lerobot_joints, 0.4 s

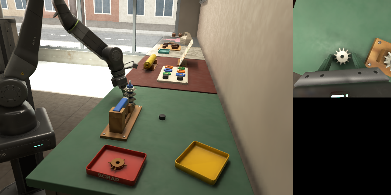R joints -90 31 100 -8 32 21, 141 486 867, 7 28 -96, 97 -26 0, 64. Torso joints 377. Base. Camera 1022 42 1277, -78 50 -38, 53 85 4
{"j1.pos": -89.9, "j2.pos": 31.1, "j3.pos": 100.5, "j4.pos": -7.8, "j5.pos": 32.0, "j6.pos": 20.8, "grip.pos": 58, "t1.pos": 377.0, "forward.pos": 0.0, "left.pos": 0.0, "turn_left.pos": 0.0}

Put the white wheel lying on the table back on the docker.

{"j1.pos": -89.9, "j2.pos": 30.6, "j3.pos": 100.3, "j4.pos": -7.6, "j5.pos": 32.7, "j6.pos": 20.6, "grip.pos": 45, "t1.pos": 377.0, "forward.pos": 0.0, "left.pos": 0.0, "turn_left.pos": 0.0}
